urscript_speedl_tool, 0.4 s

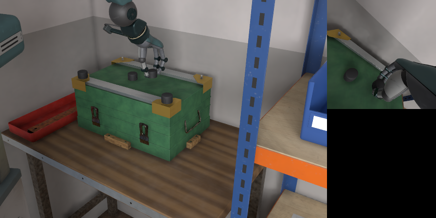R -41 420 1076, 0 100 1, 70 -1 71, 25, tips 15 26 124, 21 66 125, 4 66 125. Base. Camera 634, 0 46 89, 100 1 0

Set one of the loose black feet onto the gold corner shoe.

speedl(in_tool([-0.101, 0.100, -0.025, 0.01, 0.00, 0.18]), a=5)
rq_move(228)
set_thumb([0.000, 0.000, 0.000])
set_index([0.000, 0.000, 0.000])
set_middle([0.000, 0.000, 0.000])
set_base([0.000, 0.000, 0.000])
